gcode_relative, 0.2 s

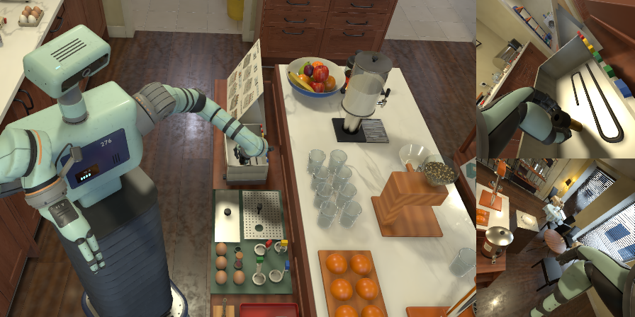R 431 -181 736, 0 0 -100, 100 0 0, 81, tips 13 -10 103, 18 89 104, 3 90 105. L 55 588 106, 0 0 -100, 99 -17 0, 32, tips 13 -17 105, 18 -61 105, 4 -61 105. Base. Camera 880 -260 1420, -47 47 -74, 66 75 5

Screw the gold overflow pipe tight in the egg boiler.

T1 G91 G1 X-0.2 Y-0.3 Z0.0
T2 G91 G1 X0.4 Y-0.7 Z-0.4 A0.0 B0.0 C20.1 S31.3
